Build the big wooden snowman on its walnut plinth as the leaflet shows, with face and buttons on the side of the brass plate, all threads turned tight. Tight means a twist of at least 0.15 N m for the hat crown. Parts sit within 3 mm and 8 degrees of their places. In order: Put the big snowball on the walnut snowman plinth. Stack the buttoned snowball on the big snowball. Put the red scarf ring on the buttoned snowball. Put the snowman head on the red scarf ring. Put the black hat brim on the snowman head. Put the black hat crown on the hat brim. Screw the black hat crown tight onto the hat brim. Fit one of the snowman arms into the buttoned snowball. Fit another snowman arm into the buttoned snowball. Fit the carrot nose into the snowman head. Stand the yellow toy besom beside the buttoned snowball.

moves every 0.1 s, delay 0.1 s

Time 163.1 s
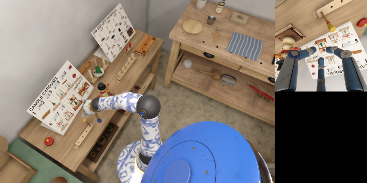C559 R422772379456585528410459484031t500476646i520512647m479512647e512672336

R495506475486515487500
R497516484491511491500
R498526492496505495500
R500524498
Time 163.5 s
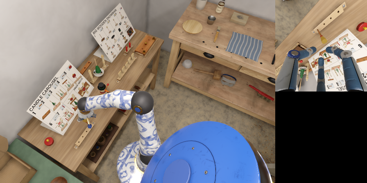C559 R421776368479596517404476513031t500476646i520512647m479512647e503676344

R500515499499500500500
R500506500
R500504500500500500500
hold
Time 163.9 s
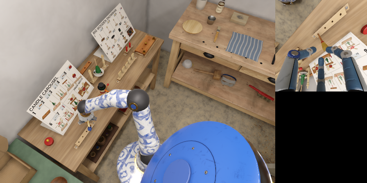C559 R421782368479596516404477514031t500476646i520512647m479512647e501677346

hold
hold
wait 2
R498502500
R495504500
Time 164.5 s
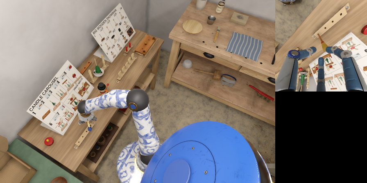C559 R421782368479596517404477513031t500476646i520512647m479512647e501677346

R491508500
R488512500
R490514501
R494513501
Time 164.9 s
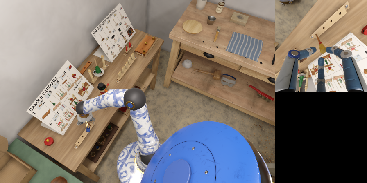C559 R417787368480597516404477513031t500476646i520512647m479512647e496681350

R497509501500500500500
R499504501
hold
R500500500
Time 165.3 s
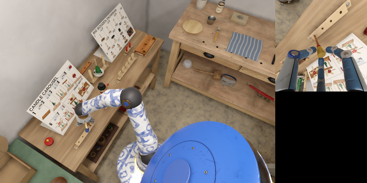C559 R416790368480597516403478514031t500476646i520512647m479512647e494682351

R500500500
hold
Rt500502500i497498500m503498500
Rt500504501i496497500m505497500
Ri495497500
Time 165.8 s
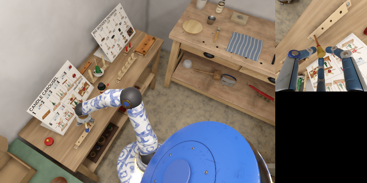C559 R416790368480597516403478514029t500477646i519511647m481511647e494682351

Rt500505500i495497500m505497500
Rt500506500i495497500m505497500
Rt500501499i499500499m505497499
Ri500500499m505497499
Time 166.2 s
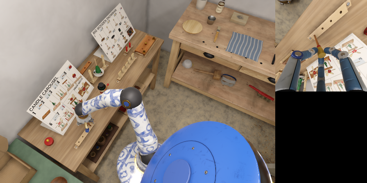C559 R416790368480597516403478514019t500481648i515509648m487508647e494682351

Rt500506498i494496497m504498498
Rt500510497i488493495m507496496
Rt500511496i487492494m509495495
hold
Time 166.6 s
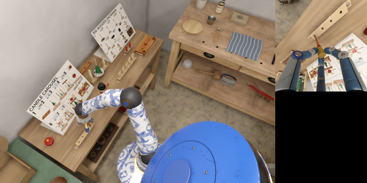C559 R416790368480597516403478514017t500483647i515509647m488507647e494682351

hold
R500495500m509495495
R500488500
R500475500e512493495
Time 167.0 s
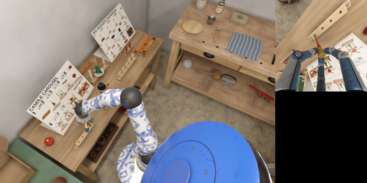C559 R416788368480597516403478514016t500483647i515509647m488507647e495681350

R500462500e516490491
R500454500i488491493m509495495e517488486
R500452499t500510496i487490493m511495495e515489484
R503454499t500511495i486489492m512494494
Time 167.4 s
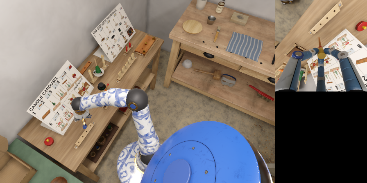C559 R416769368480596517404477514014t500484647i514508647m489506646e502676344

R509457499499498500500m512494493
R525468497499494500500t500512494
R540481496498492500500
R541492495498492500500t500512495
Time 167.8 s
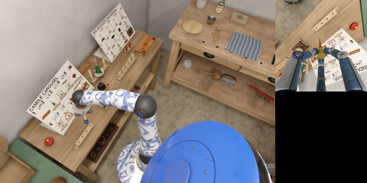C559 R423756367478596515403477508013t500484647i514508647m490506646e509672336

R536501495498493499500e490490429
R533503496498493499500
R532499497499493501500
R540498506498491501500t500510495i487491492m509495495
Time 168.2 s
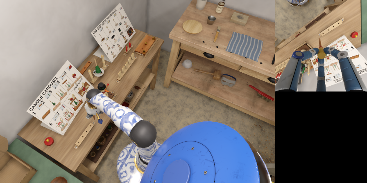C559 R438756366477597511403477498013t500484647i514508647m490506645e507668307

R546499517497488501500t500512494i485490491m511494494
R541500533497487501500
R533501547498487501500m511495494
R525505556498488501500
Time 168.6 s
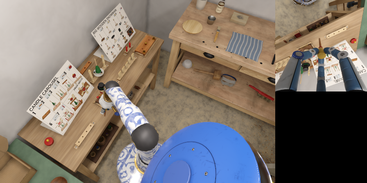C559 R457755378472596502406473480014t500484647i514508647m490506646e511667310

R517509557499488502500
R506516557499488502500
R496522557500488502500
R489527557500488503500
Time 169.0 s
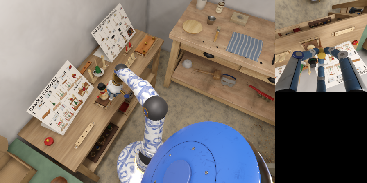C559 R460760400470595494411470466014t500484647i514508647m490506646e519671334

R486528555500488504500
R486528554500488504500
R488529551500489503500
R490529539501492502500
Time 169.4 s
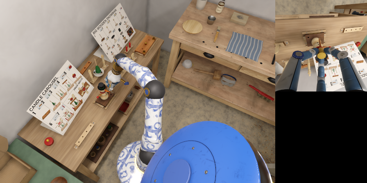C559 R454772423467593486421465450014t500484647i514508647m490506646e520688364

R493528525501496502500
R497518512
R499509504
R499504500t501510495i486491492m508496496
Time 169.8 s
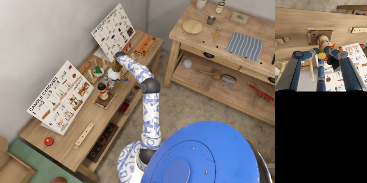C559 R452781432466593484425463446014t500484647i514508647m490506646e517701377

R499503500501500500500t501508496i488492494m505498498
Rt501508496
Rt501509496i488491493
Rt501509496i487490492
hold
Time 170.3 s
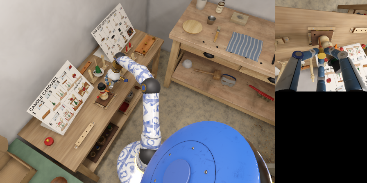C559 R452782432466593485425463445015t500484647i514508647m489507646e517701377

Rt501509496m507497497
Rt501509496
Rt501510496m508497496
Rt501510496i486490492
Rt501510496m508496496
Rt501510495i487490492
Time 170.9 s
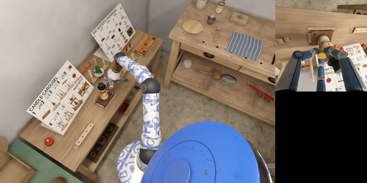C559 R452782432466593485425463445014t500484647i514508647m489507646e517701377

Rt501510495m509496496
Rt501511495i486489492
R500500500t501511495i486489491m510496495
R499502500502500497500t501511495
R497504499504500493500t501511495i485489491
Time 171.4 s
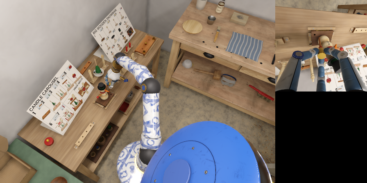C559 R452783432466593485425464445014t500484647i514508647m489507646e517701377

R495505498505500489500t501511495
R493506499506500488500t501512495
R494505500506500489500
R496504500505500491500
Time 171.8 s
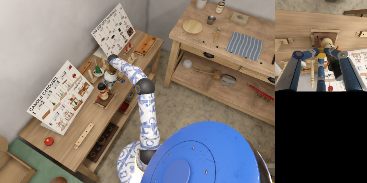C559 R450785432481598493420480443014t500484647i514508647m489507646e510699375

R498502499503500495500t501511494
hold
R500499500501500499500
hold
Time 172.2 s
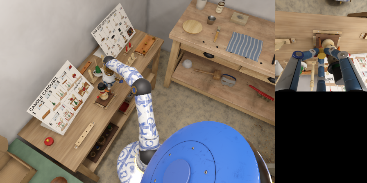C559 R449786432487599496419487442014t500484646i514508647m489507646e506698373

R500500500
hold
hold
R500501499
R500502499
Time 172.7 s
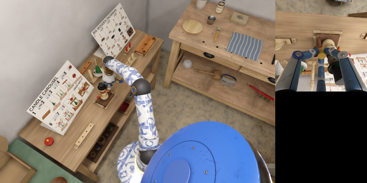C559 R449786432488599497419488442014t500484646i514508647m489507646e506698373

R500502499
R500502500
R500502500
R499502500
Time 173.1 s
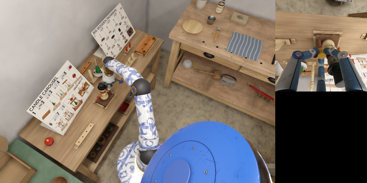C559 R449787432488599497419488442014t500484646i514508647m489507646e505698373

hold
R499501500
R500502500
hold
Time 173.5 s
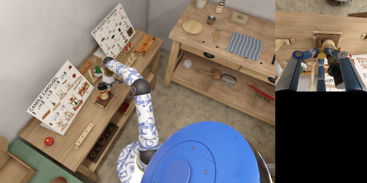C559 R449788432488599497419488442014t500484646i514508647m489507646e505699374

R500501500
R500501500t501511495i485488490
R500502500e503503503
R500503500
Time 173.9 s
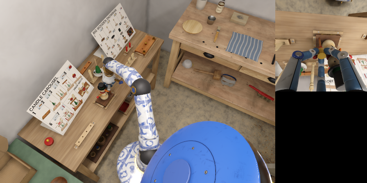C559 R449789432488599497419488442014t500484646i514508647m489507646e506699374

R500504500
R500505500
R500505500
R500504500
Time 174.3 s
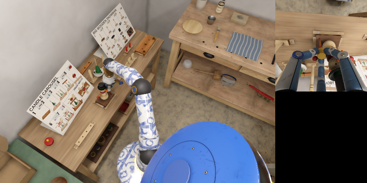C559 R449791432488599497419488442014t500484647i514508647m489507646e506700375

R500503499
hold
R500500500
hold
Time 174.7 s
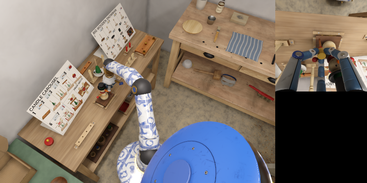C559 R449791432488599497419488442014t500484646i514508647m489507646e506700375

hold
hold
hold
hold
Rt501510495i487490492m508497496
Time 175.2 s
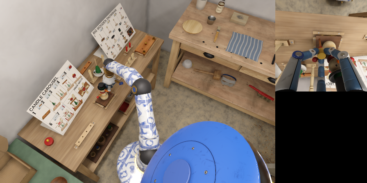C559 R449791432488599497419488442014t500484646i514508647m489507646e506700375

R500501500t500504498i494495497m503499498
Rt500499500i501500500m499500500
Rt500499500i501500500m499500500
Rt500498500i501501500m499501500
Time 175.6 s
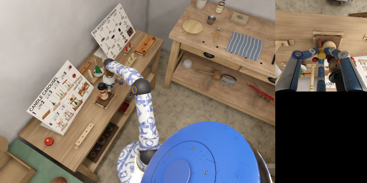C559 R449791432488599497419488442017t500483647i515509647m488507646e506700375

Rt500498500i501501500m498502500
Rt500496500i503502500m495503501
Rm495503501
Rt500499500i503502499m494503501
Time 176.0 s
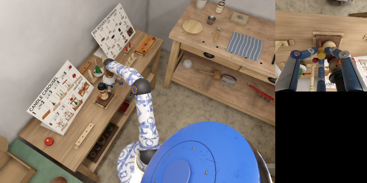C559 R449791432488599497419488442021t500479647i517510647m487508645e506700375

Ri503502499m494503501
Rm494503502
Rt500499500i503503500m492503502
R500497500t500495500i506505501m487506502
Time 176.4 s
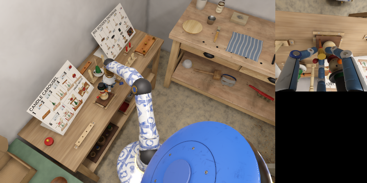C559 R449791432487599497419488442024t500479647i519510646m486510645e506700375

R500491500i507505501m485506502
R502477500i506505501m486506502
R505461501i503502501
R504453505i499500500m502499500
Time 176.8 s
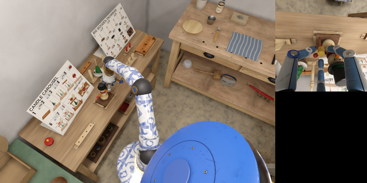C559 R450784432487599497419488442042t500474647i525515647m472516647e507698374

R501452509i497498500m506497500
R501463504499500500500
R505475493m504498500
R514489476i499499500
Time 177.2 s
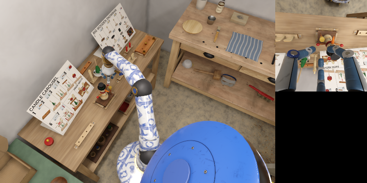C559 R451766434487599497419488442038t500474647i523514647m476513647e507695370

R523500460
R528511451
R529520449
R528526452
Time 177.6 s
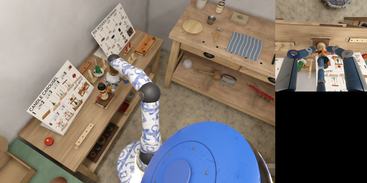C559 R463770414487599497419488442036t500474647i523513647m477513647e516680353

R526527455
R519520466
R511511481
R505505492
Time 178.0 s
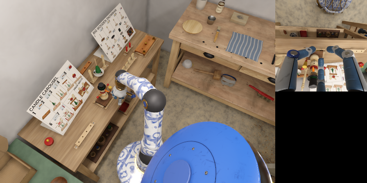C559 R471778400487599497419488442036t500474647i523513647m477513647e519675344

R503503496
hold
hold
hold
hold
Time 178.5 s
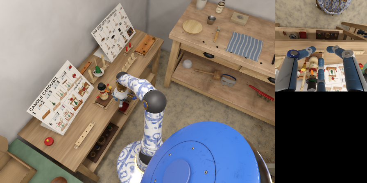C559 R472779398487599497419488442036t500474647i523513647m477513647e519674343

hold
R498500504500500501500
R495500511500499503500
R488500525499498506500
R482500539499497510500e511520537
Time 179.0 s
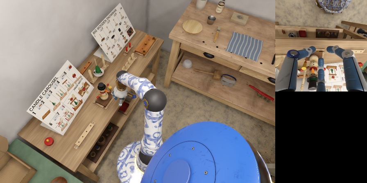C559 R470779402484599496420485441036t500474647i523513647m477513647e519675345

R478502547499496512500e512528543
R476503550500496513500
R477506547501496513500
R480509541501497512500
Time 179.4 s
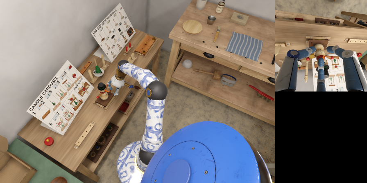C559 R460780421468595492428471437036t500474647i523513647m477513647e523687362

R488507527501499508500
R494504513501500504500
R496501505501500502500
R497501503
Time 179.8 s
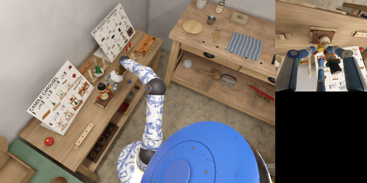C559 R455782431460591492432464436036t500474647i523513647m477513647e523697373

R499501502500500501500
R500500501
hold
hold
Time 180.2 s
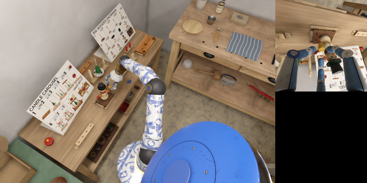C559 R454783432459591492433463436036t500474647i523513647m477513647e523698374

hold
R500501500
R499502500
R497506499
R495509499501500500500
R494511499
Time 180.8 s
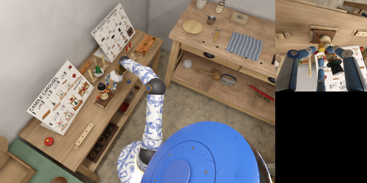C559 R453785432459591492433464436036t500474647i523513647m477513647e523699374

R494511499
R496510499
R497507499
R498504500
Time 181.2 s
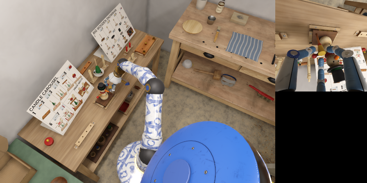C559 R451789431459591492433464436036t500474647i523513647m477513647e522700376

R499502500
hold
hold
R500500500
hold
